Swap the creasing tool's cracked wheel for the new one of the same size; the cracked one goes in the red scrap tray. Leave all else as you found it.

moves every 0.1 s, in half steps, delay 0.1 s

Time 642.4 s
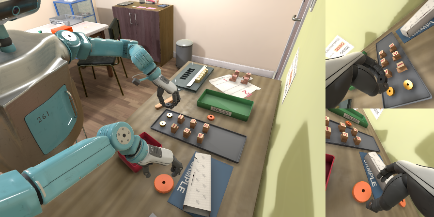C539 R494633333500600500599500510064t515507624i524586625m507586625e423569276 L500629417500600500403500525019t515470624i523437625m506436625e451595491

R560500405500520500500e494496494
R562500406500518500500
R562498406498518499500
R560502405498518499500
R559510409499516498500
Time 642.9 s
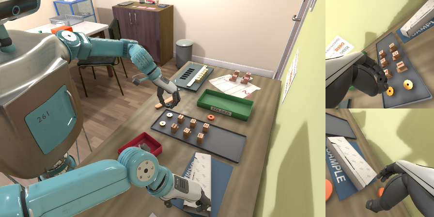C539 R510632308499600500600501493064t515507624i524586625m507586625e422569276 L500629417500600500403500525019t515470624i523437625m507435625e451595491

R553520414501514498500
R539534441501512498500
R521542467498508499500
R508530488498504499500
hold
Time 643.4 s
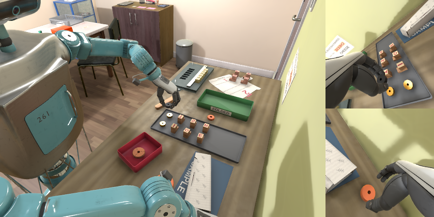C539 R520640292499600500598501483064t515507624i524586625m507586625e426575281 L500629417500600500403500525019t515470624i523437625m507435625e451595491

hold
hold
R500516500
R498534499
R498542499
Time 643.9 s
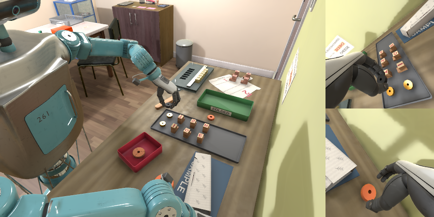C539 R520642292500600500598500482064t515507624i524586625m507586625e427576281 L500629417500600500403500525019t515470624i523437625m507435625e451595491

R500536500
R500530500
R500522500
R500514500
hold
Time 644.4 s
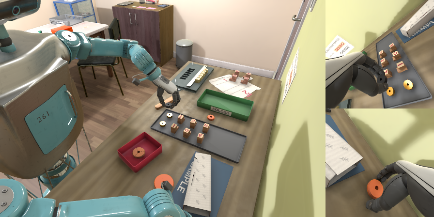C539 R520651292500600500598500482064t515507624i524586625m507586625e427581283 L500629417500600500403500525019t515470624i523437625m507435625e451595491

hold
Rt500504500i500497500m500497500
Rt500510500i500491500m500492500
Rt500513500i500488500m500488500
Rt500503500i499499500m500499500
Rt500507500i499497500m500497500
